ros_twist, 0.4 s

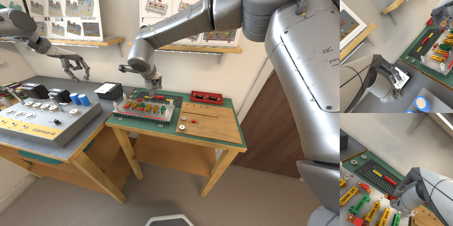R 653 38 109, -1 -1 -100, 95 -31 -1, 1, tips 16 38 134, 17 61 135, 7 48 68, -11 47 60. L 706 383 188, 0 0 -100, -79 62 0, 21, tips 15 -32 134, 26 -69 136, 7 -70 135, -11 -44 71. Base. Head -5 41. Camera 141 -3 421, 75 -6 -65, -8 -100 0

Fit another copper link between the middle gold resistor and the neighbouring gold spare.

right_twist: {linear: {x: 0.006, y: 0.007, z: -0.025}, angular: {x: 0.00, y: 0.00, z: 0.00}}
right_gripper: {position: 0.000}
right_thumb: {thumb_x: 0.000, thumb_y: 0.000, thumb_z: 0.000}
right_index: {index_x: 0.000, index_y: 0.000, index_z: 0.000}
right_middle: {middle_x: 0.000, middle_y: 0.000, middle_z: 0.000}
right_ring: {ring_x: 0.000, ring_y: 0.000, ring_z: 0.000}
left_twist: {linear: {x: -0.002, y: -0.002, z: 0.002}, angular: {x: 0.00, y: 0.00, z: 0.00}}
left_gripper: {position: 0.022}
left_thumb: {thumb_x: 0.000, thumb_y: 0.000, thumb_z: 0.000}
left_index: {index_x: 0.000, index_y: 0.000, index_z: 0.000}
left_middle: {middle_x: 0.000, middle_y: 0.000, middle_z: 0.000}
left_ring: {ring_x: 0.000, ring_y: 0.000, ring_z: 0.000}
cmd_vel: {linear: {x: 0.000, y: 0.000}, angular: {z: 0.000}}
head: {pan: 0.00, tilt: 0.00}
